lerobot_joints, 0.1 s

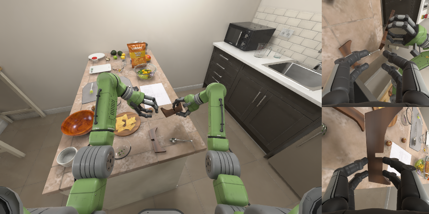R joints 6 9 59 51 83 -126 14, 629 -103 118, 28 59 -76, 69 42 58, 29, tips 18 -23 145, 18 23 145, -18 24 146, -18 -24 146. L joints 3 5 87 25 104 -142 163, 554 42 184, 0 -70 -71, 0 -71 70, 32, tips 18 24 147, 18 -24 146, -18 -24 146, -18 24 146. Torso joints 709. Base. Head 0 45. Camera 116 0 649, 71 0 -71, 0 -100 0
{"right_j1.pos": 6.3, "right_j2.pos": 8.8, "right_j3.pos": 59.4, "right_j4.pos": 51.5, "right_j5.pos": 83.0, "right_j6.pos": -125.7, "right_j7.pos": 13.7, "right_grip.pos": 23, "right_thumb_x.pos": 18.5, "right_thumb_y.pos": -22.5, "right_thumb_z.pos": 145.2, "right_index_x.pos": 18.4, "right_index_y.pos": 22.7, "right_index_z.pos": 145.5, "right_middle_x.pos": -18.4, "right_middle_y.pos": 23.5, "right_middle_z.pos": 145.7, "right_ring_x.pos": -18.4, "right_ring_y.pos": -23.8, "right_ring_z.pos": 145.6, "left_j1.pos": 2.7, "left_j2.pos": 4.7, "left_j3.pos": 86.9, "left_j4.pos": 25.2, "left_j5.pos": 104.3, "left_j6.pos": -142.4, "left_j7.pos": 163.4, "left_grip.pos": 25, "left_thumb_x.pos": 18.4, "left_thumb_y.pos": 24.2, "left_thumb_z.pos": 146.6, "left_index_x.pos": 18.4, "left_index_y.pos": -23.9, "left_index_z.pos": 146.5, "left_middle_x.pos": -18.4, "left_middle_y.pos": -23.9, "left_middle_z.pos": 146.5, "left_ring_x.pos": -18.4, "left_ring_y.pos": 23.9, "left_ring_z.pos": 146.4, "t1.pos": 709.4, "forward.pos": 0.0, "left.pos": 0.0, "turn_left.pos": 0.0, "pan.pos": 0.0, "tilt.pos": 44.7}

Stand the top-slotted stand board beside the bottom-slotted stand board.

{"right_j1.pos": 4.9, "right_j2.pos": 15.5, "right_j3.pos": 55.3, "right_j4.pos": 47.3, "right_j5.pos": 90.5, "right_j6.pos": -129.7, "right_j7.pos": -0.7, "right_grip.pos": 11, "right_thumb_x.pos": 18.4, "right_thumb_y.pos": 5.3, "right_thumb_z.pos": 131.9, "right_index_x.pos": 18.4, "right_index_y.pos": -16.6, "right_index_z.pos": 123.9, "right_middle_x.pos": -18.4, "right_middle_y.pos": -17.4, "right_middle_z.pos": 123.7, "right_ring_x.pos": -18.4, "right_ring_y.pos": 16.6, "right_ring_z.pos": 124.1, "left_j1.pos": 2.7, "left_j2.pos": 4.7, "left_j3.pos": 87.0, "left_j4.pos": 25.2, "left_j5.pos": 104.3, "left_j6.pos": -142.4, "left_j7.pos": 163.4, "left_grip.pos": 25, "left_thumb_x.pos": 18.4, "left_thumb_y.pos": 24.4, "left_thumb_z.pos": 146.6, "left_index_x.pos": 18.4, "left_index_y.pos": -23.9, "left_index_z.pos": 147.1, "left_middle_x.pos": -18.4, "left_middle_y.pos": -23.9, "left_middle_z.pos": 147.1, "left_ring_x.pos": -18.4, "left_ring_y.pos": 23.9, "left_ring_z.pos": 147.1, "t1.pos": 709.4, "forward.pos": 0.0, "left.pos": 0.0, "turn_left.pos": 0.0, "pan.pos": 0.0, "tilt.pos": 44.7}
